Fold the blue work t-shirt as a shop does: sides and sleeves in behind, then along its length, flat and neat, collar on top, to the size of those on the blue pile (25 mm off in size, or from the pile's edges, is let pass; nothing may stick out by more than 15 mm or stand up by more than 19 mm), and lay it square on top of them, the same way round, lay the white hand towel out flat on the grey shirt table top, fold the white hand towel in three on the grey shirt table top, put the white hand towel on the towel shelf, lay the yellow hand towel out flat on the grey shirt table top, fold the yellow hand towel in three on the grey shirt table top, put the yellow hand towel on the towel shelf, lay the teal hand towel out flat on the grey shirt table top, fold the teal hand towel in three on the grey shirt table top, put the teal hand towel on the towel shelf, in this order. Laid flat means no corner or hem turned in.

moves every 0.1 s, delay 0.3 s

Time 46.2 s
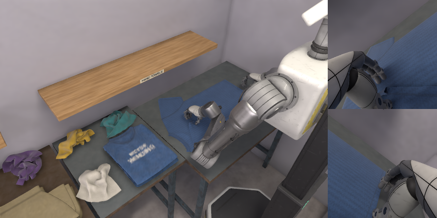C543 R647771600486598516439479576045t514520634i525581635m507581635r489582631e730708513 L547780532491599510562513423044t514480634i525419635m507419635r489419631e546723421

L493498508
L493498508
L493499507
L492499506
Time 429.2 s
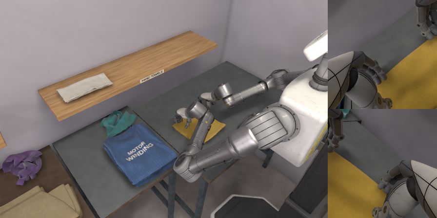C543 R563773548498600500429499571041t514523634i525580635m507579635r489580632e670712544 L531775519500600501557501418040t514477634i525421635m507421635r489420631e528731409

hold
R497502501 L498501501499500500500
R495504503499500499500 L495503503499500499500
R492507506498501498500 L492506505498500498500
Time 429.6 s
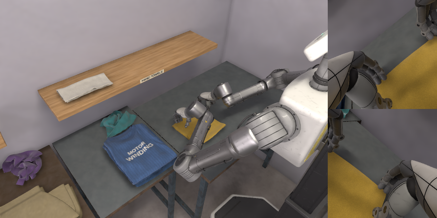C543 R563773548499600500429499571041t514523634i525580635m507579635r489580632e670712544 L531774519500600501557501418040t514477634i525421635m507421635r489420631e528731409

R490509509498501498500e485497501 L490509507498499498500
R490511509498500498500e484497500 L490510508498499498500
R490511509498500498500e484498499 L490511509498499499500
R490510508498501498500 L491511509497500499500
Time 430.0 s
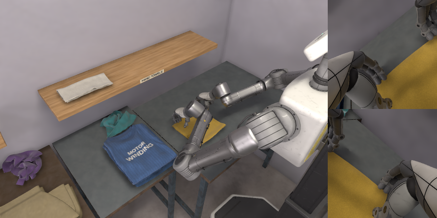C543 R560776549500600498430502571041t514523634i525580635m507579635r489580632e666712544 L529776520501600499557498418040t514477634i525421635m507421635r489420631e528730412

R490511508498501498500 L492511508497500498500
R492509506 L494508507
R495506505499500499500t500502500i500499500m500498500r500498500 L496505505499499499500t500498500i500501500m500501500r500502500
Rt500504499m500499500r500496500 L498504502t500497499m500498501r500505500
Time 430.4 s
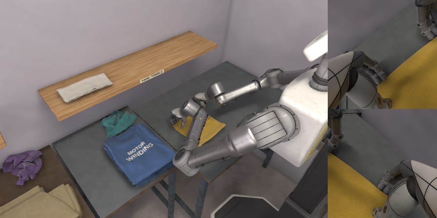C543 R556781553504600495430506571041t514523634i525580635m507579635r489580632e659712543 L525782524504600495558493419040t514477634i525421635m507421635r489420631e528729417

R500502500t501509498i500498500m500499500r500494500 L499503499t501491498i499503499m500498501r500506500
R502503499499500499500t501515497i499494499m500497499 L501503498499500499500t501484497i499507499m500500501r500505500
R503503498t501513497i499494499 L502503497t502479495i499511498m500502500
R504503497t501515496i499490498m500495499r500498500 L502503496498500499500t501483495i499510498m500503500r500502500
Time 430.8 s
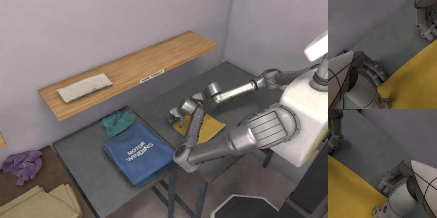C543 R554783555505600494430508571036t514525634i525577635m507577635r489577632e657711543 L523783526505600493559492419034t514475634i525423635m506427633r489423631e528728419

R505502496499500499500t500513496i499490498m499494499r500498500 Lt500489496i500508498m500505500r500503500
R504502496499500498500t500510497r500497500 L503502496498500499500t499495499i500506499r500504500
R503501497499500498500t499507498i500495499m500496500r500497500 L503501496t498497500m500504501r500504500
R503501497499500498500t499505499i500495499m500497500r500497500 L503500496498500498500t498497500i499504500m500503501r500503500
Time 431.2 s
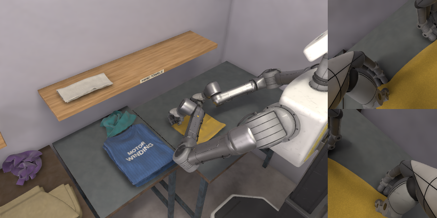C543 R554783555506600493431509571012t518543630i524569633m507572634r489573632e658712543 L523783526506600492558490419006t518453629i524433633m507429632r489428631e528728419

R503501497498500498500t499505499i500494499m500496500r500497500 Lt499496499i499504499m500503500r500503500
R503501497t499505499i500494499r500497500 L503501497498500499500t499496499i500505499m500503500r500504500
R503501497498500498500t499506498i500493499m500496500r500497500 L503501496498500499500t499496499i500505499m500503501
R504501497498500498500t499505498r500497500 L503501496498500498500t499496499i500505499m500503501r500503500
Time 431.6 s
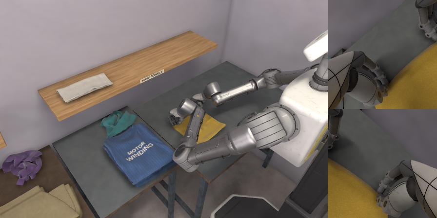C543 R555783554508599491431512571001t519549629i524565633m506567633r489569632e657711543 L524783525508599490558488420000t519450628i524437633m507434633r489432631e528728420

R503500497498500498500t499505499i499495499m500497500r500497500 L502501496497500498500t499495498i499506498m500503500r500502500
R503501497497500497500t499505499i499494499m500497500r500497500 L502501496497500497500t499494498i499507498m500503500r500503500
R502501497497500497500t499506498r500497500 L502501497496500497500t499494498
R502502497496500496500t499507497i499492497m500497499r500497500 L502501497496500497500t499494498i499507498
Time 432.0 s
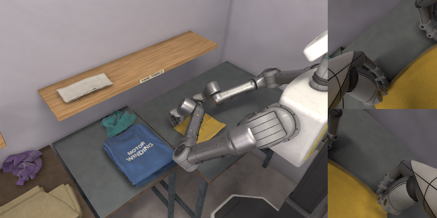C543 R556783553510599489431515571000t519552628i524561633m506563633r489565632e657710544 L525783524509599488558485420000t519449629i524438633m506438633r489437631e527727420

R502503496496500496500t500508497i499491497r500497500 L502502497495500497500t499493497i499508497m500502500r500502500e497494508
R503503497496500496500t500508497 L502502497496500497500t500492497
R504503497497500497500t500508497 L502502497496500497500t500492497i499509497
Rt500508496m500498500 Lt500492497
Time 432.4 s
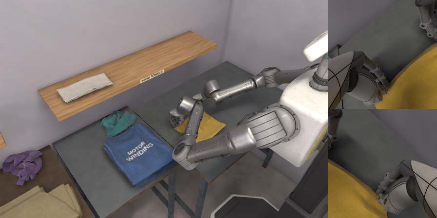C543 R556783553514598484432521570000t519552629i524561634m506560633r489561632e655709544 L525783523513598483557479421000t519448629i524438634m506441632r489439631e527726422

R503503497t500508496 L502501497t500492497
R503500498t500508496 L502500497t500492496m500502500r500501500
R503498497t500508497r500499500 L502497497t500492496
R504494496500500499500t500508497i498491497 L503493496t500492497i499510497
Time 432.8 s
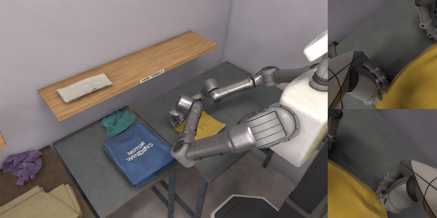C543 R557783552516597481432525569000t519552630i525561634m506559633r489560632e654708544 L525783523516597479557474422000t519448630i524439634m507441633r489441631e526725423

R505490495t500509497i498490497 L503490495t500492497
Rt500509496m500498499 L503492496t500491496r500501500
Rt500509496i499489496r500499500 Lt500490496i498510496m500503499
Rt500509496 Lt500490496r500501500
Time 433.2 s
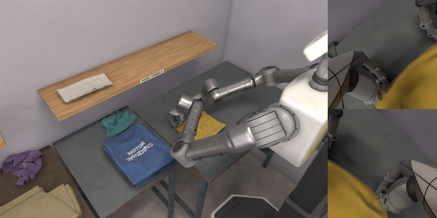C543 R558782551517597481433526569000t519553630i524562634m506558633r489559632e655708545 L526781522516596479556473422000t519448630i525439634m507442633r489441631e525725422

Rt500509496m500498500 Lt498509504i500500501m500499502r500503500
R500498499t500509496 L500498500t497513504i500498501m500495502r500494500
R500493499t499504498i498492497m500500501r500501500 L500493500r500494500
R500488500t498493502i499497499m500503501r500504500e498492504 L501488500501500501500i500499500
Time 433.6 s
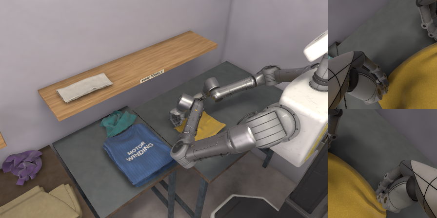C543 R558781551517597481433526569000t519553630i525562635m506558633r489558632e656707545 L526780521516596479556473422000t519448631i525439635m507443633r489443631e525725422

R501487500502500502500t497483504i500505501m500509502r500509500e501493505 L502487499503500502500t499505500i500497500m500496500r500495500
R501488499504500504500t498487504i500502501m500505502r500505500 L502488498505500504500t500502500i500499500m500498500r500498500
R502490497506500506500t498489502i500505501m500505501r500505500 L501490497506500505500t499504500i500496500m500496500r500496500
R502491497507500507500t499497501i500501500m500501500r500501500 L501491498507500505500t500502500i500498500m500498500r500499500
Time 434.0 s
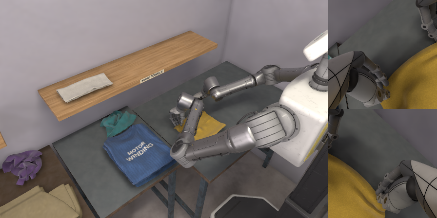C543 R558778551517597481433525569000t518548631i525561635m506560634r489560632e656705547 L526777522515597480557475422007t517461634i525437635m507438635r489437631e525724422

R502494497507500507500t499495500i500504500m500504500r500504500 L501494499507500506500t499505500i500495500m500496500r500496500
R502496497506500506500t500499500i500501500m500501500r499500500 L502495499508500506500t500502500i500499500m500499500r500499500
R502497497505500505500t499497500i500503500m500503500r500503500 L501497499506500505500t499504500i500496500m500496500r500496500
R502498497504500504500t499494500i500506500m500506500r500506500 L501499499505500503500t499506500i500494500m500493500r500493500
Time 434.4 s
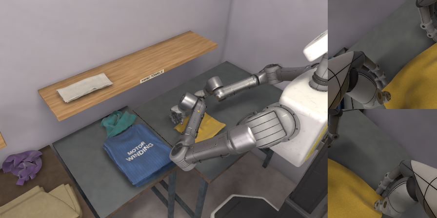C543 R558774551509599490431513571014t516535635i525566636m506566636r489566632e661707546 L526773522509599489558486420015t516465634i525434635m507434635r489433631e525726417

Rt499491500i500509500m500509500r500509500 L501500499t499509500i500491500m500490500r500490500
R501499499501500501500t498490500i500510500m500510500r500510500 Lt499509500i500491500m500491500r500491500
hold
hold
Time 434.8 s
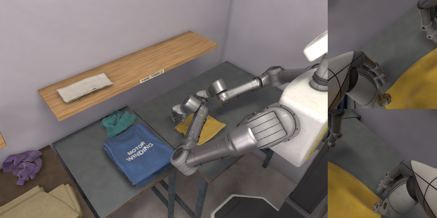C543 R558773550502600497430504572025t515530635i525571636m506571636r489572632e664709545 L526773522503600497559496419028t515471634i525427635m507427635r489427631e526728414

R500499499
Lt500499500i500502500m500502500r500502500
R502500498498500499500 L501502497499500499500t500495500m500501500
R504502497497500497500 L501504496497500498500t501490499i500504500m500502500r500505500
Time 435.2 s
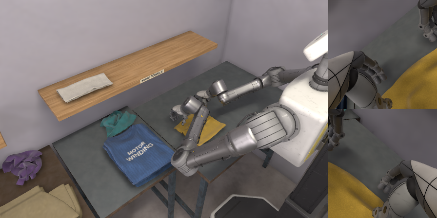C543 R558773550502600497430504572042t514522635i525579636m506580636r489580632e664710545 L526773522503600497559496419042t514478634i525420635m507420635r489420631e525728414

R504504497495500494500 L502507494494500496500t500498500i500502500m500502500r500503500
R504506496493500493500 L504507494493500495500t500498500i500504500m500505500r500504500
R503507497492500492500 L504509494492500494500t500499500i500505500r500504500
R503509498492500492500 L503509496493500494500t501496500m500505500r500505500
R502509499493500493500 L501509498494500495500t500499500i500501500m500502500e498495510
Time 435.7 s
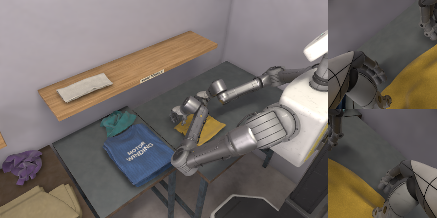C543 R560775549508599491431511571042t514522635i525580636m506580636r489580632e662708546 L527775520507599491558489420033t515472634i525424635m507423635r489424631e525727415

R502509499495500495500 L500509499496500497500t500495499i500503500m500502500
R501507498e493498500 L499508500497500499500t500501500i500501500
R501505499 L500506500t500498500i500502500
R500502501 L500502501500500500500t501490497i499506498m500503499r500504500
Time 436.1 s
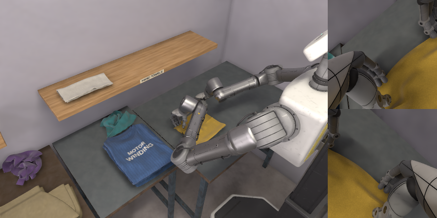C543 R561779548518597481433526569042t514522635i525580636m506580636r489580632e658707546 L528779518514597482557477421026t515470634i525428635m507428635r489429631e525726418

R499501502 L499500502t500501500i500499500m500499500r500501500
R498500503 L498500504t500496500i500503500m500501500r500503500
R497499505 L497499504t499505502i501497501m500500501r500498500
R497499505i500502500 L496499504t500499500i501500500r500501500
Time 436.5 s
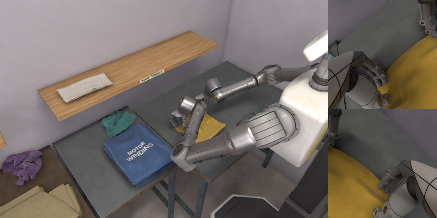C543 R561781548519596480433528569041t514522635i525579635m506579635r489580632e657707546 L528781519515597480557475422015t516463632i524433634m507430634r489432631e525726419

R497499504 L495500504t499504501i500496501r500498500
R498499503m501502500 L495500504r500498500
R498499503i501502501 L496499504i500496501m500498501
R498497502 L498496502
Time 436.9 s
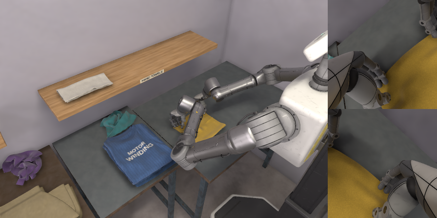C543 R560781550519596480433528569041t514522635i525578635m506579635r489580632e656706546 L526782521515597480557475422017t516466634i525433635m507431635r489432631e525725421

R499495501i500502500m500501500 L500494501i501495501m500497501r500499500
R499495500503500503500 L500494500503500502500t500502500i501494501m500496501r500498500
R499496500506500505500i500500499m499499500 L500495500506500504500t500501500i500499500m500499500r500499500
R497498502509500508500i500499500 L499498502508500506500t499504499i500499499m500497499r500497500
